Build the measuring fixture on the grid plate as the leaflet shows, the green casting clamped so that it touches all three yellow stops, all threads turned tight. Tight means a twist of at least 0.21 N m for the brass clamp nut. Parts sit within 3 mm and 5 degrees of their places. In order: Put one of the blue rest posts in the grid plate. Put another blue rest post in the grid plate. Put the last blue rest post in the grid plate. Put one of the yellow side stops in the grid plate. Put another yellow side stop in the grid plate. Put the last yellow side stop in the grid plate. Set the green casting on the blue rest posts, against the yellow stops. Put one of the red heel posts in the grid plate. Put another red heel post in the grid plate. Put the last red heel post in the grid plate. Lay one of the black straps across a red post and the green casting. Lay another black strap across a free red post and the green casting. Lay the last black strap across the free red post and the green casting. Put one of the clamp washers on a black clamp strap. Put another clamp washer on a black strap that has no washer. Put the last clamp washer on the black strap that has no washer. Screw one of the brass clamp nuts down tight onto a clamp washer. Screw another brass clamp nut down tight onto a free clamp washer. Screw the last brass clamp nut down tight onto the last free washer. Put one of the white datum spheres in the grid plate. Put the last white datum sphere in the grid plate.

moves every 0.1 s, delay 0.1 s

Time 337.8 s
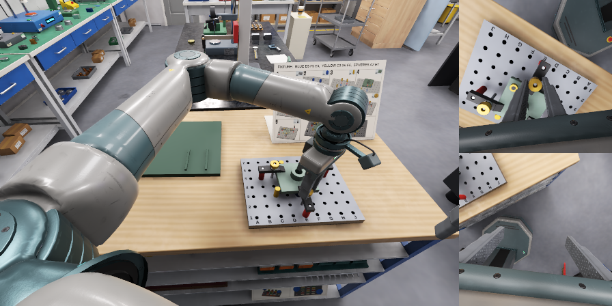C545 R608590281500600500586500449128e660536216 L554622333500600500425500434026e477554367 E531545

hold
L499499499500502500500
L498499499500518500500
L498499499500540500500
L498499499500558500500
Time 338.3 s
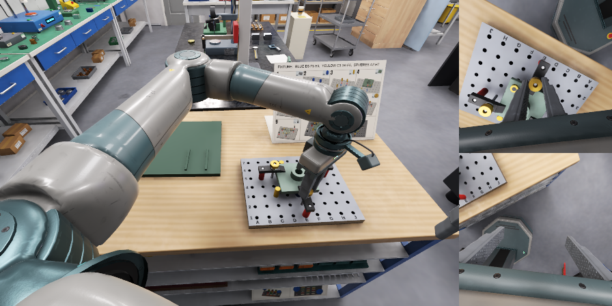C545 R608590281500600500586500449128e660536216 L554622333500600500415500447026e477554367 E531545

L498499499500568500500
L498499499500571500500
L498499499500572500500
L498499499500573500500
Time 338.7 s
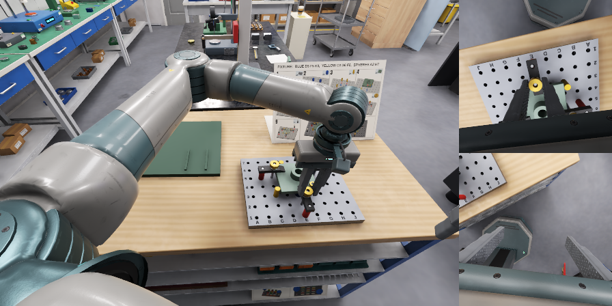C545 R608590281500600500586500449128e660536216 L554622333500600500402500520026e477554367 E531545

L498499499500573500500e500498500
L498499499500573500500
L498499499500573500500
L498499499500573500500
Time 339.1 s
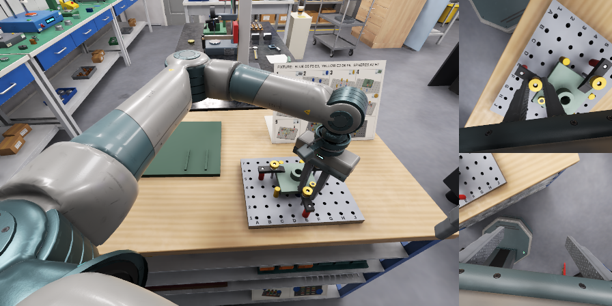C545 R608590281500600500586500449128e660536216 L555622333500600500446500584026e477554367 E531545

L497499500500573500500
L497499500500573500500
L497499500500573500500
L497499500500573500500e500498500
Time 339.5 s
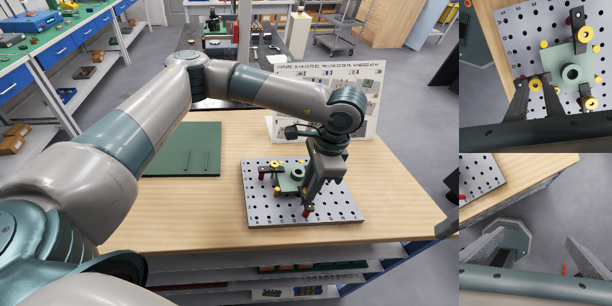C545 R608590281500600500586500449128e660536216 L555622333500600500523500597026e476554368 E531545

L497499500500573500500
L497499500501573500500
L498499500501573500500
L498499500501573500500
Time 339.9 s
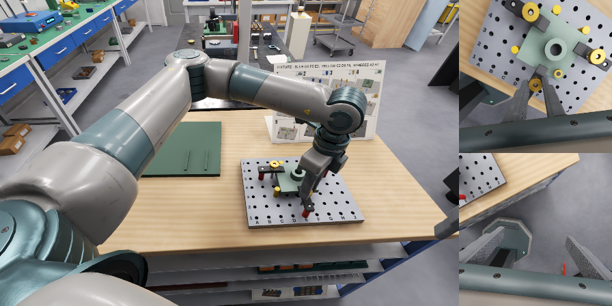C545 R608590281500600500586500449128e660536216 L554622333500600500586500551026e476553368 E531545

L498499501501573500500
L498499501501573500500
L498499501501573500500e501496500
L498499501501573500500
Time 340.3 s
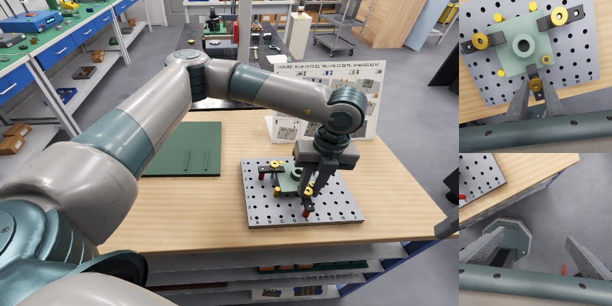C545 R608590281500600500586500449128e660536216 L554622333500600500596500473026e477553368 E531545

L498499501501573500500
L498499501500573500500
L498499501500573500500
L499499500500573499500
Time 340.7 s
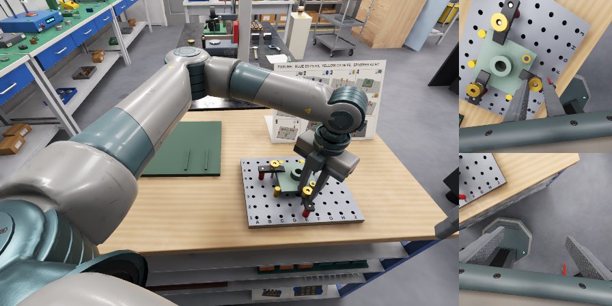C545 R608590281500600500586500449128e660536216 L554622333500600500548500412026e477552368 E531545

L499499500500572499500
L499499500500555499500
L499499500500533499500
hold
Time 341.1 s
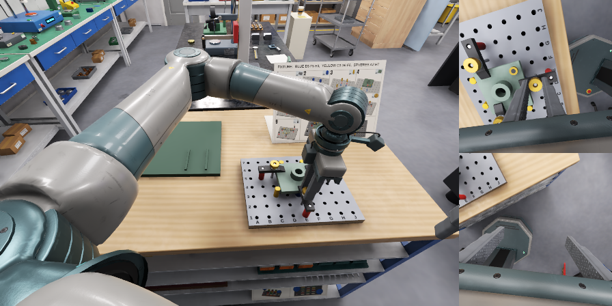C545 R608589281500600500586500449128e660536216 L554622333500600500485500401026e477552367 E531545

hold
L499499500500502500500
hold
hold
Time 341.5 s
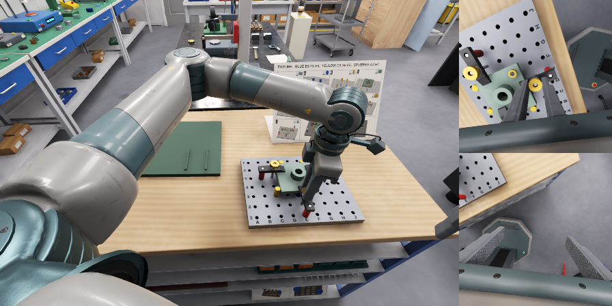C545 R608589281500600500586500449128e660536216 L554622333500600500480500402026e477552368 E531545

hold
L499499500500500500510
hold
hold
hold
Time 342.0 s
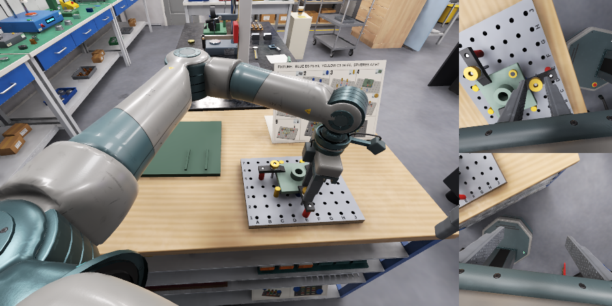C545 R608590281500600500586500449128e660536216 L555622334500600500481500402036e477552367 E531545

L498499499500498500500
L498499499500481500500e501497500
L498499499500459500500
L499500500500440499500
L499500499500430499500
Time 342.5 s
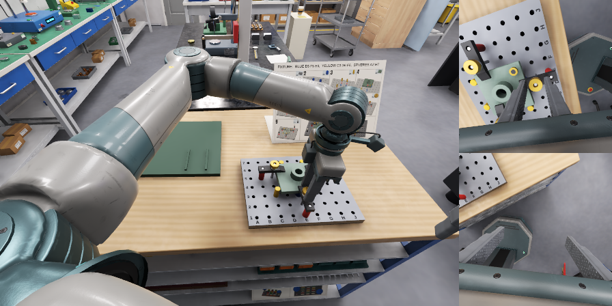C545 R608590281500600500586500449128e660536216 L554622333500600500506500400036e477552367 E531545

L499500500500426500500
L498499500500425500500
L499499500500425500500
L499499499500425500500e501499500
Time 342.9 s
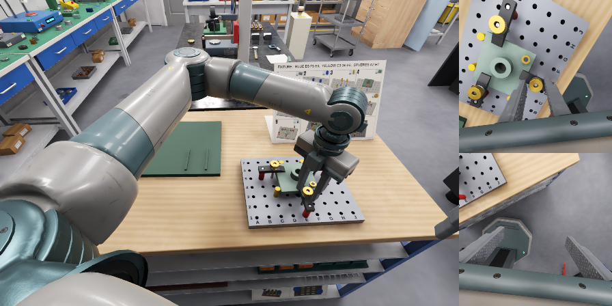C545 R608590281500600500586500449128e660536216 L554622334500600500576500435036e477553367 E531545

L499499499500424500500
L498499499500424500500
L498499500500424499500
L498499500500424499500
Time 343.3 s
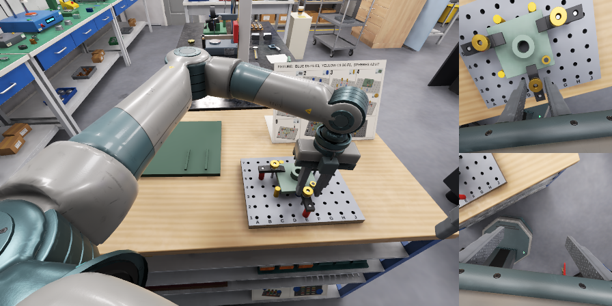C545 R608589281500600500586500449128e660536216 L554622333500600500599500512036e477552367 E531545

L499499500500425499500
L499499499500425500500
L499499499500425500500
L499499499500424500500e501499500
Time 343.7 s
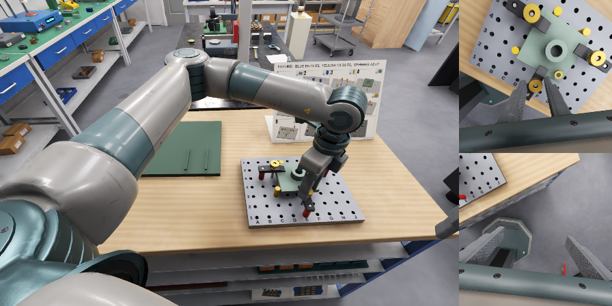C545 R608589281500600500586500449128e660536216 L555622333500600500558500581036e477553367 E531545

L498499500500424500500
L498499500500424500500
L498499500500424500500
L499499500500424500500
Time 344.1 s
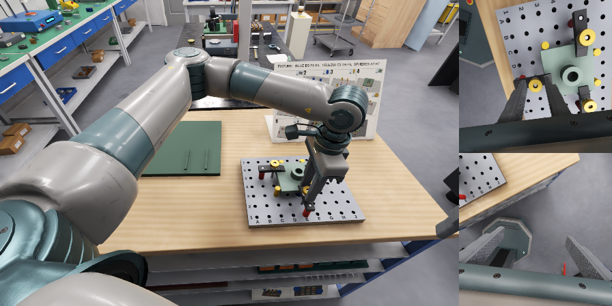C545 R608589281500600500586500449128e660535216 L554621333500600500479500598036e477552367 E531545

L499500499500425500500
L499500499500426500500
L499499499501443500500
hold
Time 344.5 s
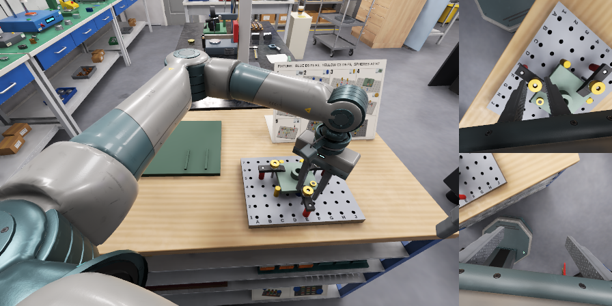C545 R608589281500600500586500449128e660535216 L554621333500600500414500551036e477553367 E531545

L498499500500485500500
hold
hold
hold
